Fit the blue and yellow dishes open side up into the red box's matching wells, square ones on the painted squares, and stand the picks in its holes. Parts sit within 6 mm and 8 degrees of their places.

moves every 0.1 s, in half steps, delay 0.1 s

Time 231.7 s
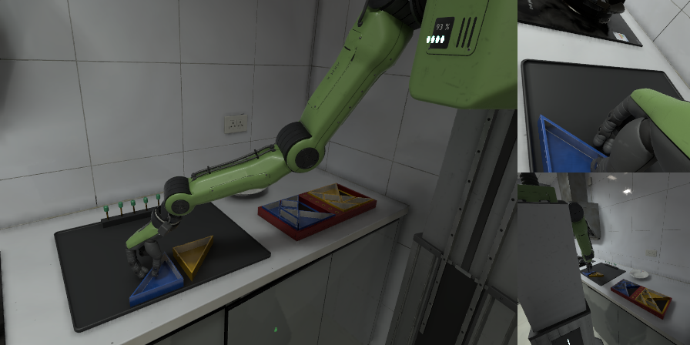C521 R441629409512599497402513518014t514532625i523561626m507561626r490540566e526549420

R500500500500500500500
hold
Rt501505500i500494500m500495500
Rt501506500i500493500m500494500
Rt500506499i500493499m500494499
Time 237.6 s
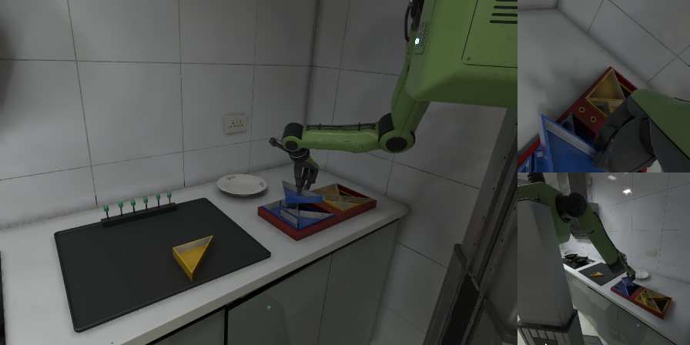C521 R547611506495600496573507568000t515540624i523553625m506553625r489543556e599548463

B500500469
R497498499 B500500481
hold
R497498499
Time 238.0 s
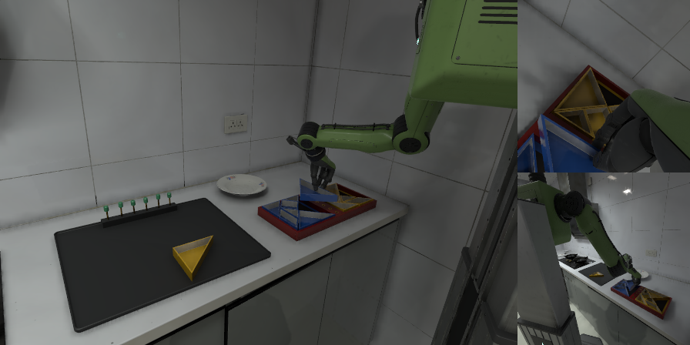C521 R560611510495600496579507561000t515540624i523553625m506553625r489543556e607548462

hold
hold
hold
R503516501498502501500
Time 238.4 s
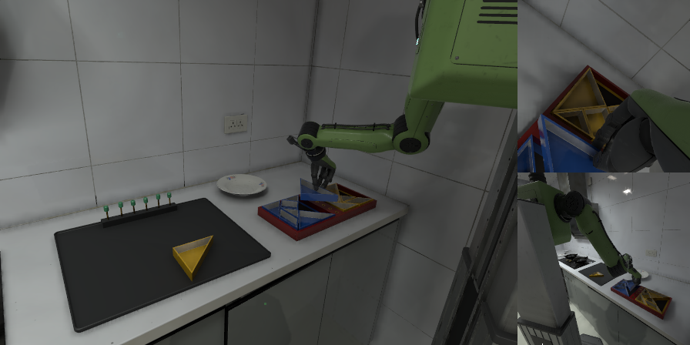C521 R560610510495600496579507561000t515540624i523553625m506553625r489543556e607548462

R504532504
R506540504499504503500
R504538503499504503500
R503530501499502503500
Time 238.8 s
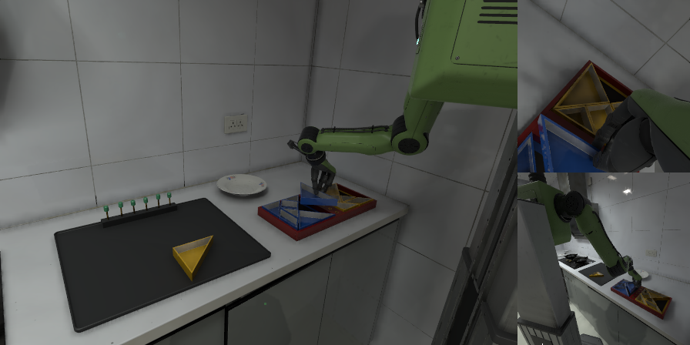C521 R561616510494600495580508559000t515540624i523553625m506553625r489543556e606548462

R500520500
R500514500498500501500
R499512498
R496508496498500501500
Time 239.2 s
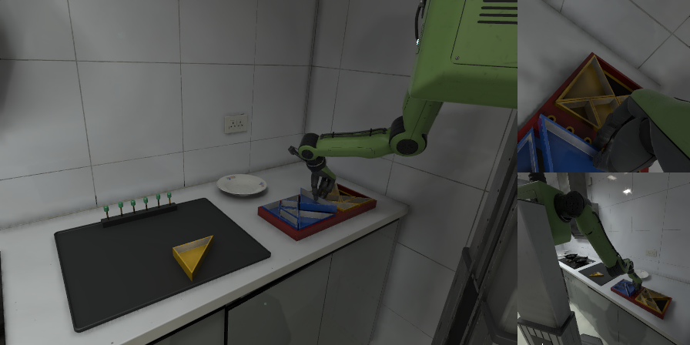C521 R561621511493600494581510558000t515540624i523553625m506553625r489543556e604549461

R495504494499500503500
R492500493
R492500493
R493502495498500501500
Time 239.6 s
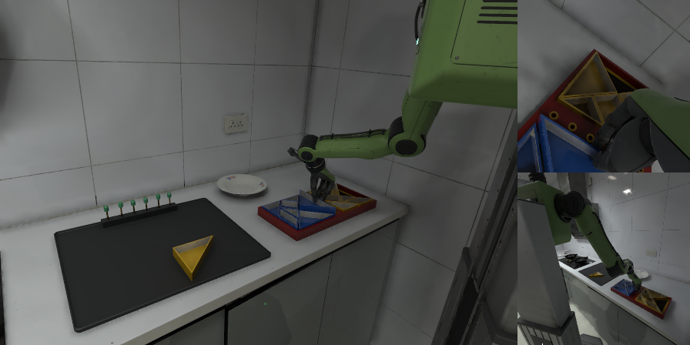C521 R560622510491599493581511558000t515540624i523553625m506553625r489543556e604549460

R496504497
R499506498
R500508500
R501510502499500503500
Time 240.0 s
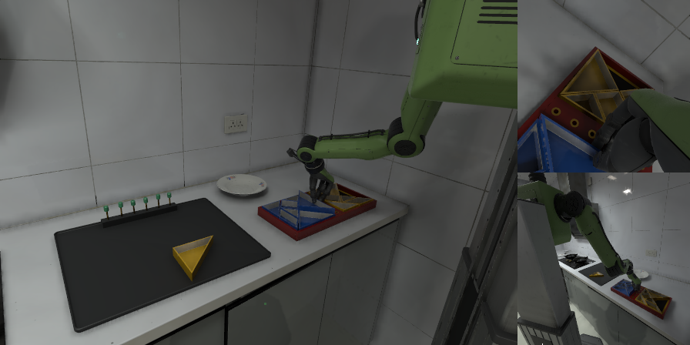C521 R559623509491599493581511558000t515540624i523553625m506553625r489543556e603549460

R501510502
R500506500
R500502500
hold
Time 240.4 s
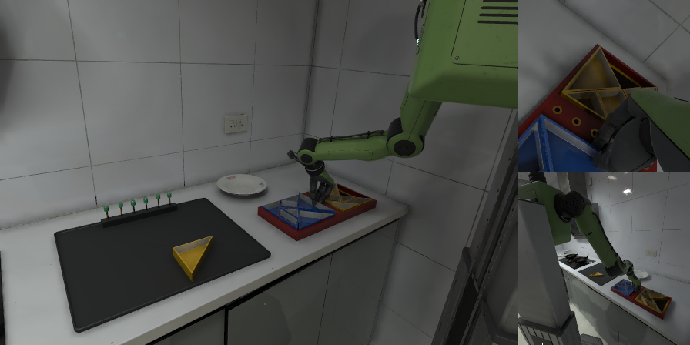C521 R560625509490599493580512558000t515539624i523552625m506553625r489543556e603549460

hold
R500502500500500500500t501509497i499495498m500496498
Rt500501500i500501500m500499500
Rt500499500i500502500m500502500
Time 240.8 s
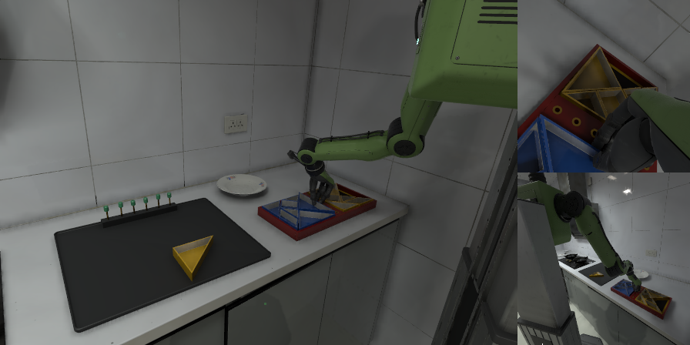C521 R560625510490599493580512558000t514538624i523552625m506553625r489543556e603549460

Rt500498499i500504500m500503500
Rt500497499i500505500m500504500
Rm500504500
Ri501505501m500504500
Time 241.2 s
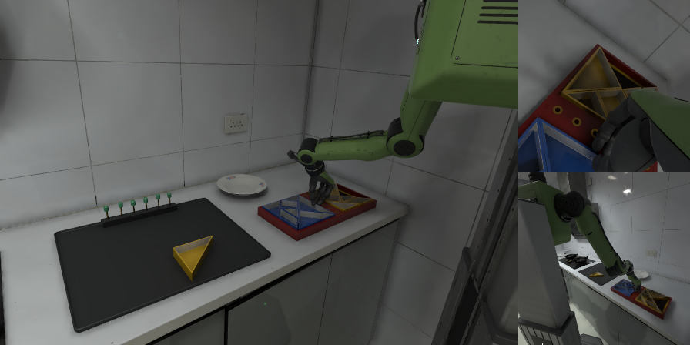C521 R559625510490599493580512558005t514535624i523555624m506556624r489543556e603549460

Rm500504500
Ri501504501
Rm500500501
R500496500i500504501
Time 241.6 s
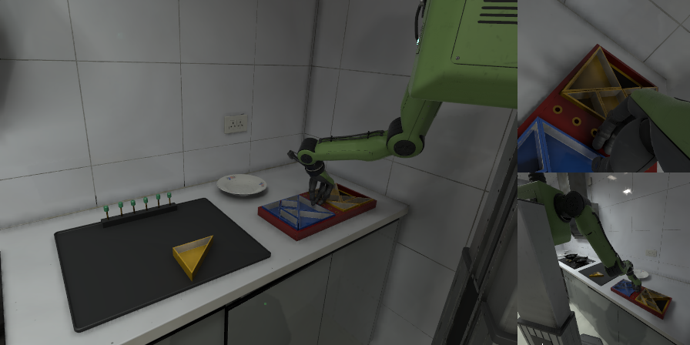C521 R559625509490599493580512558009t514534623i524557624m506560624r489543556e603549460

R500488500i500504502
R499476498501500497500i500502501r500500501
R499462498503500496500t500499501m500501500r500499505
R501460497508500503500
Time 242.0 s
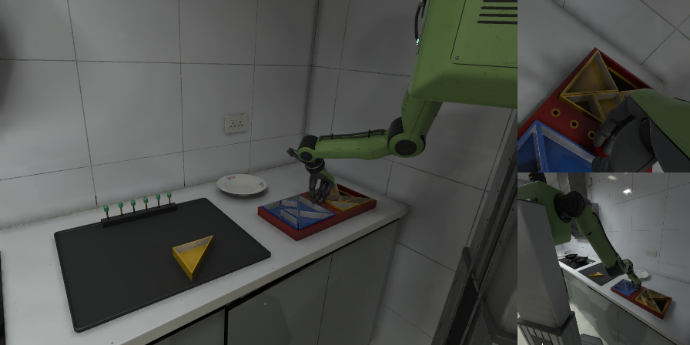C521 R559620509492599494581510558011t514534624i524561626m506559625r489542557e604549460

R503470496513500513500t501499501r501499505
R510482493520500526500r501499505
R518488491525502537500m501501500r500499505
R524490486524502544500
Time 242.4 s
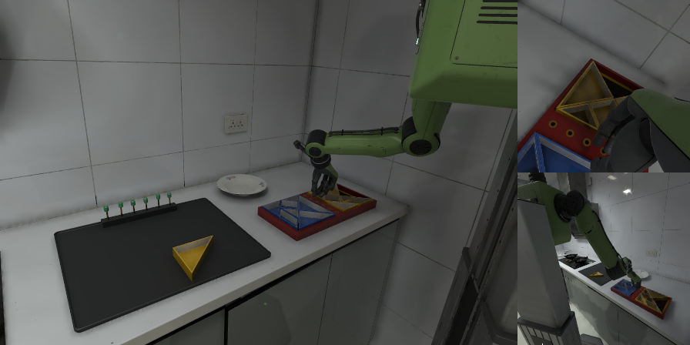C521 R560616509480598505579514560013t515533625i524561626m506560625r490541563e612548460

R528488484519502546500
R524488486514502540500
R519488488507502532500
R511492495504500521500
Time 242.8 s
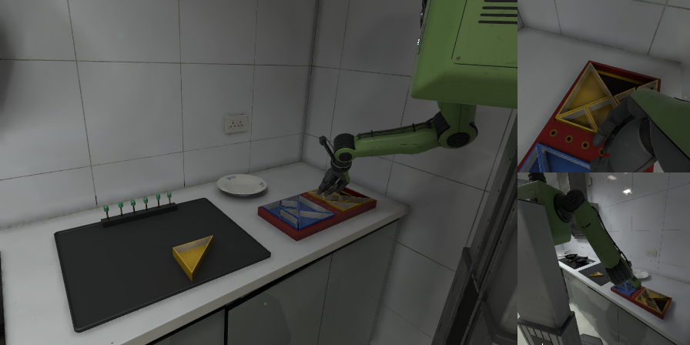C521 R565613507452586517574529561013t515533625i524561626m507561625r490541566e632541458

hold
R500500500
hold
hold
hold
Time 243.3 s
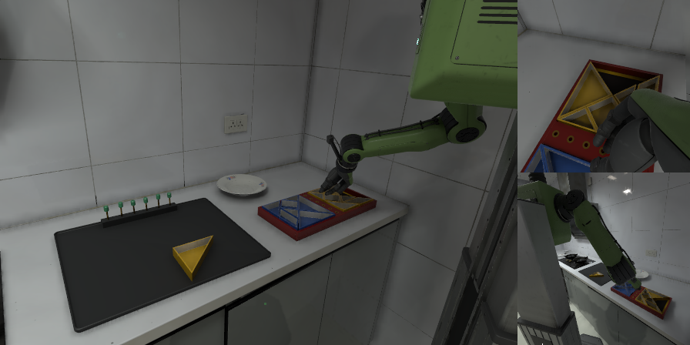C521 R565612506446582518572533561013t515533625i524561626m507561625r490541566e637537459

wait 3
R502500499 B500500502
B500500508
B500500518
B500500529
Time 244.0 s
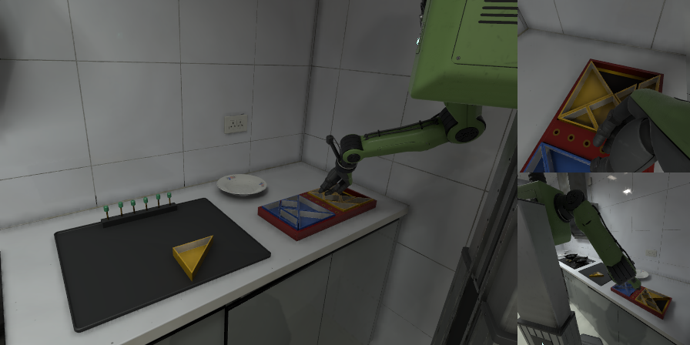C521 R564612506446582517571533562013t515533625i524561626m507561625r490541566e637537459

R496500500 B500500538
B500500546
B500500554
B500500562
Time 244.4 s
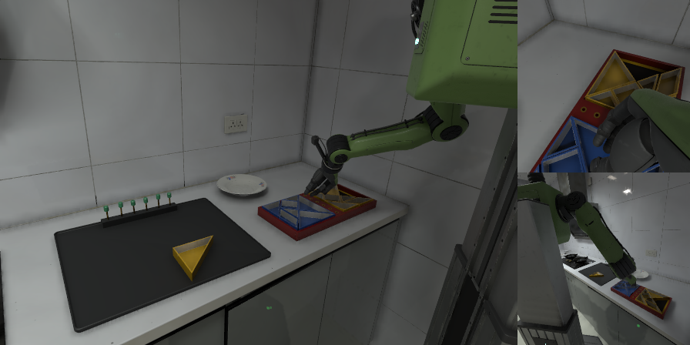C521 R546612501444583510562533571013t515533625i524561626m507561625r490541566e624538464

B500500569
B500500573
B500500578
R499498498 B500500581
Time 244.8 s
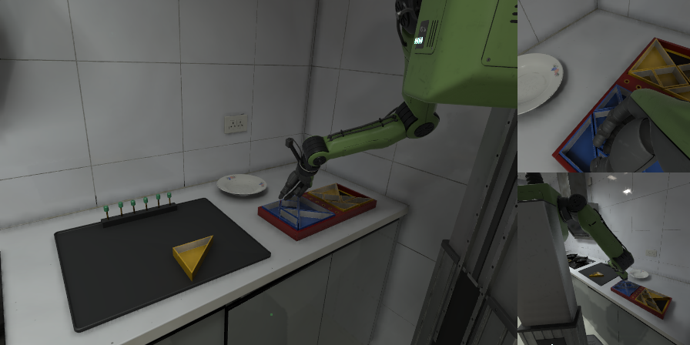C521 R525612490444583499548533581013t515533625i524561626m507561625r490541566e611538468

B500500584
R499500498 B500500585
B500500585
B500500584
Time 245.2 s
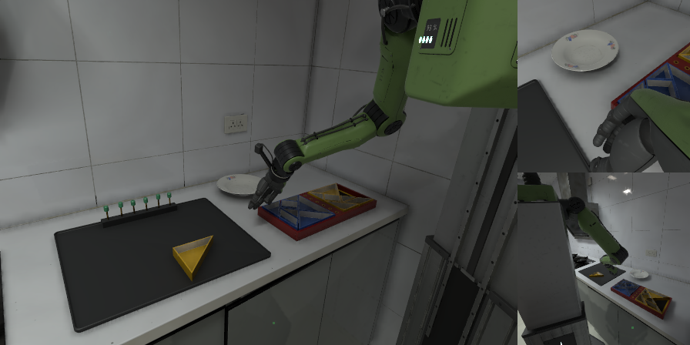C521 R497612466446583484524533591013t515533625i524561626m507561625r490541566e583538468

B500500581
B500500578
B500500573
B500500567
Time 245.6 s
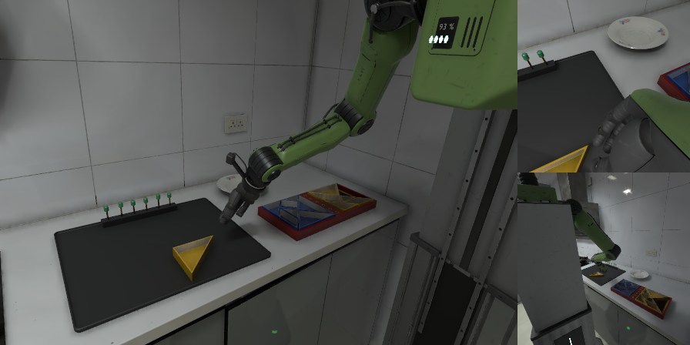C521 R481612445450583474505533594013t515533625i524561626m507561625r490541566e567538465

B500500561
B500500553
B500500545
R501500502 B500500536
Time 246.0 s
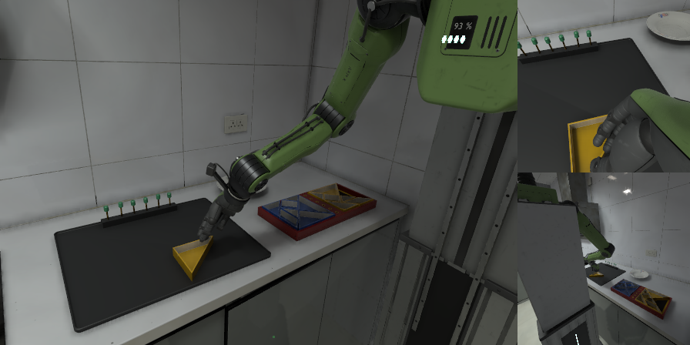C521 R471612424455583465489533594013t515533625i524561626m507561625r490541566e552538458

B500500527
B500500517
R502498504 B500500508
B505500502
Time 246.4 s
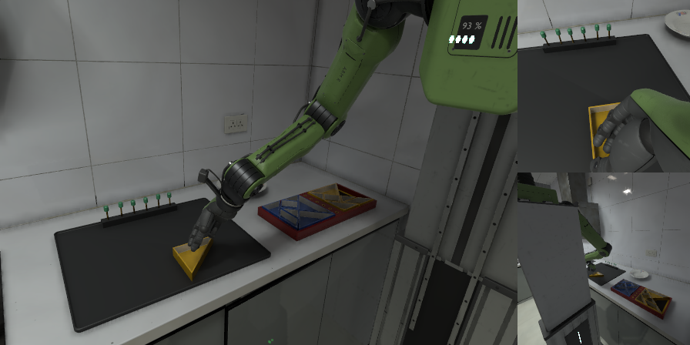C521 R468612416458583462483533593013t515533625i524561626m507561625r490541566e545537454

B515500499
B527500499
R495504494 B538500499
B548500500
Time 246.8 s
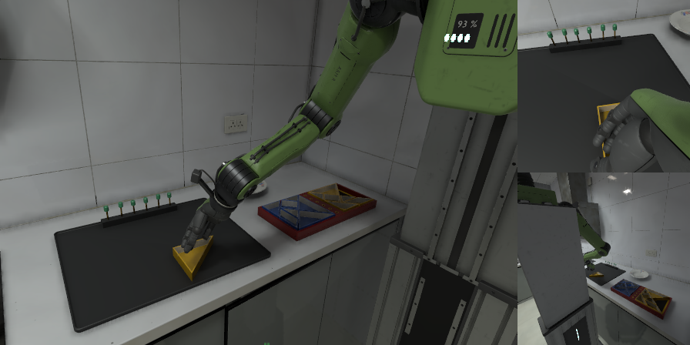C521 R463612412457582462482533593013t515533625i524561626m507561625r490541566e541537451

B556500500
R499500498 B562500501
B567500500
B569500500
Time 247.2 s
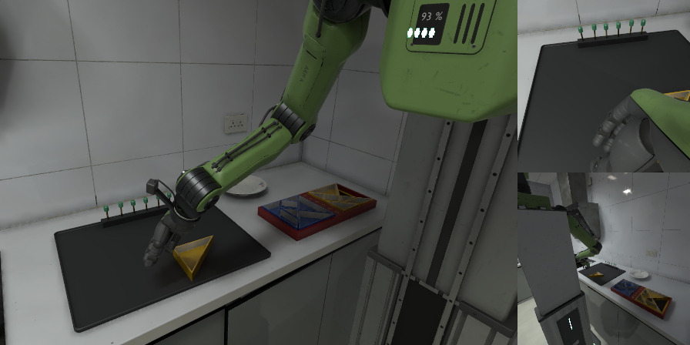C521 R444612397458582462482533593013t515533625i524561626m507561625r490541566e523537437

B569500500
B566500501
B562500501
B556500500
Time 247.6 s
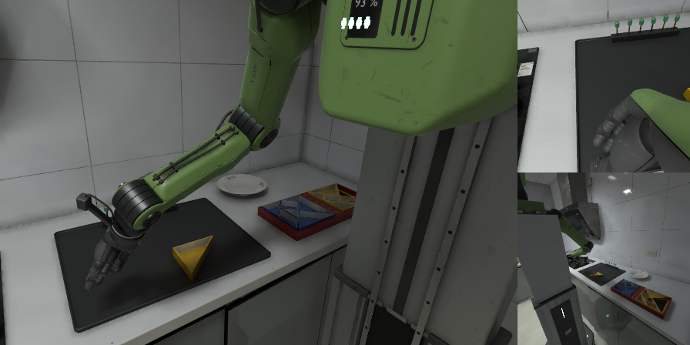C521 R418612377458583462482533593013t515533625i524561626m507561625r490541566e496537416

B549500500
B539500500
B528500500
B516500500
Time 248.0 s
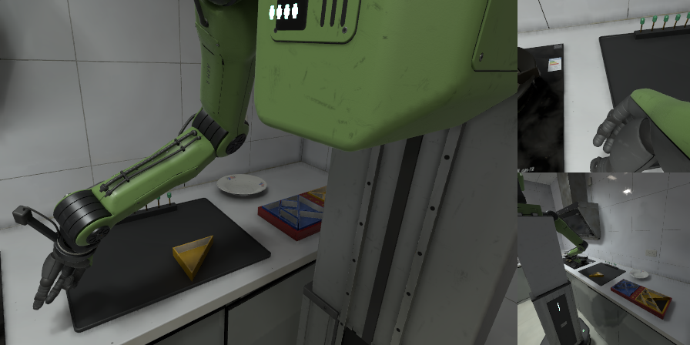C521 R406612367458583463482533593013t515533625i524561626m507561625r490541566e484537407

B506500499
B500500493
B499500483
B500500471
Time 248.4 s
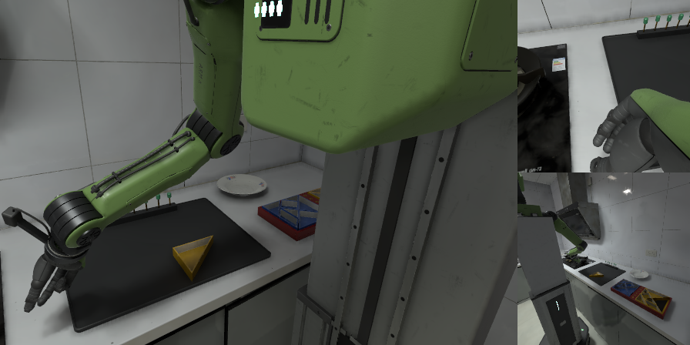C521 R405612367458583463483533593013t515533625i524561626m507561625r490541566e481537404

B500500461
R500500500500502500500 B500500452
B500500444
R504500503 B500500436
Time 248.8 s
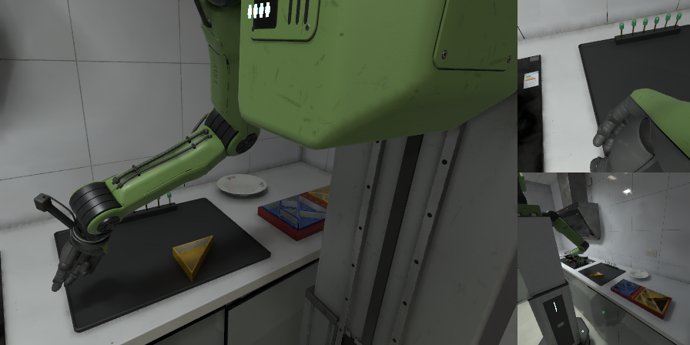C521 R412612384453583470498533594013t515533625i524561626m507561625r490541566e493537411

B500500430
R501500502 B500500424
B500500420
B500500418
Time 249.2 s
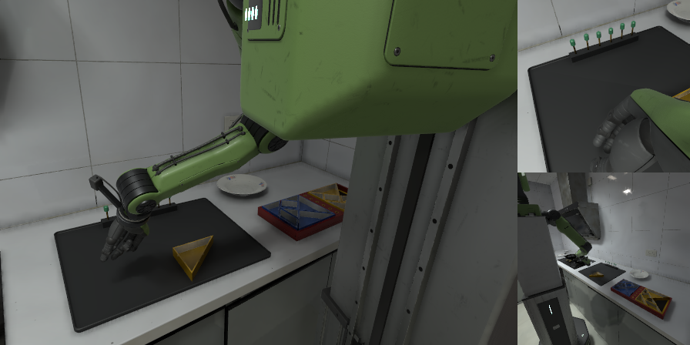C521 R424612406448583479515533593013t515533625i524561626m507561625r490541566e507537416

B500500416
B500500416
B500500416
B500500419
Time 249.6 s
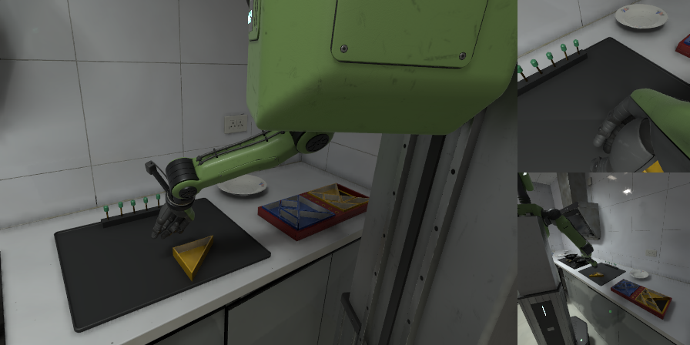C521 R450612431444582494539533586013t515533625i524561626m507561625r490541566e535537419

B500500423
B500500429
B500500436
B500500443
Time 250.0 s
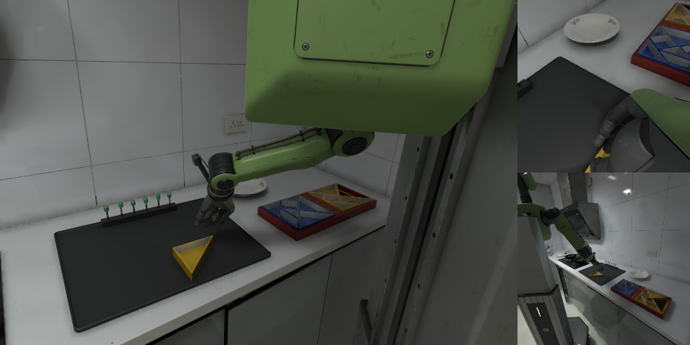C521 R471612445444582504555533577013t515533625i524561626m507561625r490541566e550537417

B500500451
R497498499 B500500460
B500500470
R497500499 B500500480
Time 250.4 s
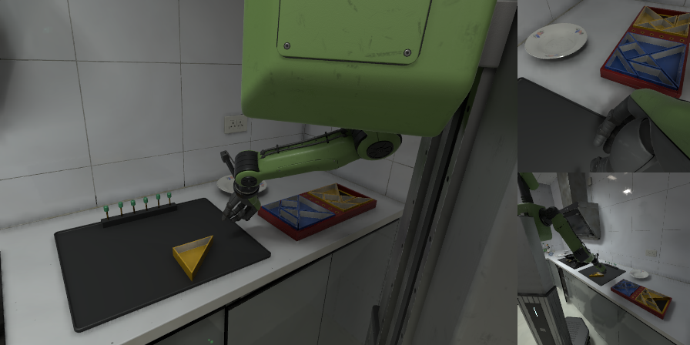C521 R487612452445582512565533569013t515533625i524561626m507561625r490541566e563537413

hold
R497500499
hold
hold
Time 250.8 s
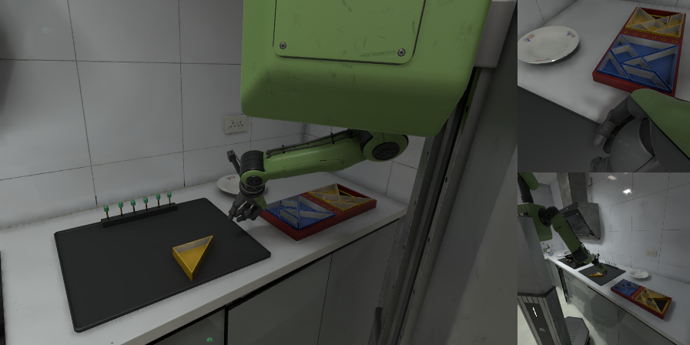C521 R490612453445583513566533567013t515533625i524561626m507561625r490541566e566538412

hold
hold
R496502497499508498500
R492504493496518496500
R485506488494528492500
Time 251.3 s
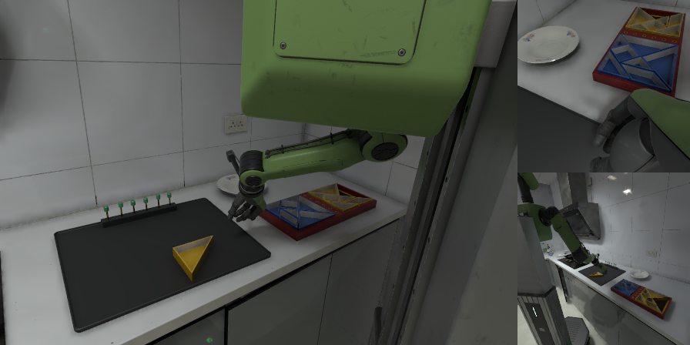C521 R490612452446583515569533564013t515533625i524561626m507561625r490541566e563540411

R480508483491534491500
R470512477487542488500
R461514468484548486500
R448514455479552481500
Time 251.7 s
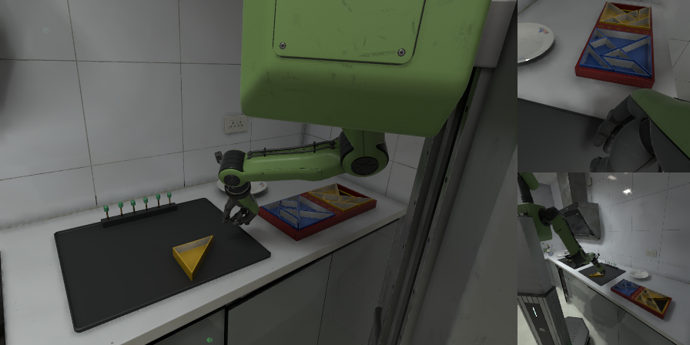C521 R486614449455587521583532545013t515533625i524561626m507561625r490541566e554546407

R441512445478554479500
R443506441480552479500
R452500444484546481500
R465496453489536483500
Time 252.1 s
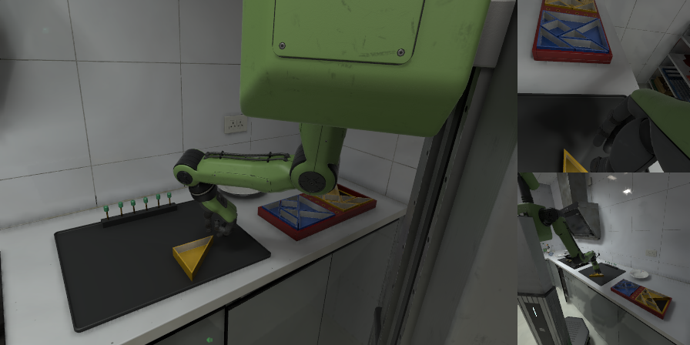C521 R476617439476595521597523506013t515533625i524561626m507561625r490541566e529554400

R475496463493526486500
R487498478496514491500
hold
R499500498500500500500
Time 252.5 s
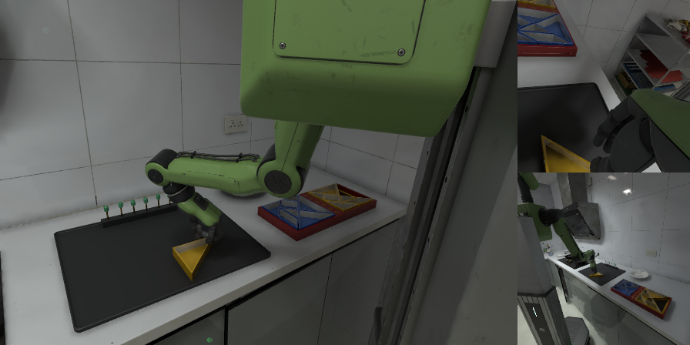C521 R471616431489598518598513486013t515533625i524561626m507561625r490541566e515554397

hold
R500504500499500498500
R496518506493500490500
R494530510487502482500
